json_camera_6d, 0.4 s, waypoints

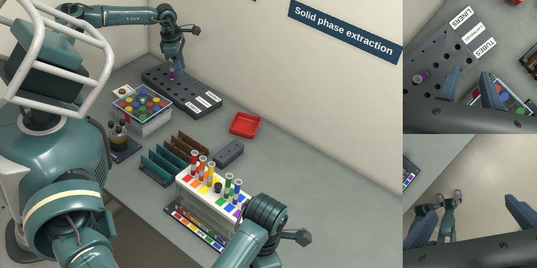R 104 295 1031, -5 73 68, 32 66 -68, 110. L -71 -226 1737, 20 74 64, -16 67 -73, 32. Base. Camera 1188, 6 -73 -68
{"right": {"position": [0.104, 0.295, 1.031], "rotation": [0.947, -0.179, 0.265, 0.316, 0.658, -0.684], "gripper": 0.110}, "left": {"position": [-0.071, -0.226, 1.737], "rotation": [0.965, -0.045, -0.257, -0.162, 0.666, -0.728], "gripper": 0.032}, "base": [0.000, 0.000, 0.000]}

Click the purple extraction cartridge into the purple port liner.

{"right": {"position": [0.105, 0.295, 1.031], "rotation": [0.947, -0.179, 0.266, 0.316, 0.657, -0.684], "gripper": 0.110}, "left": {"position": [-0.103, -0.275, 1.837], "rotation": [0.976, -0.121, -0.179, -0.051, 0.676, -0.735], "gripper": 0.032}, "base": [0.000, 0.000, 0.000]}
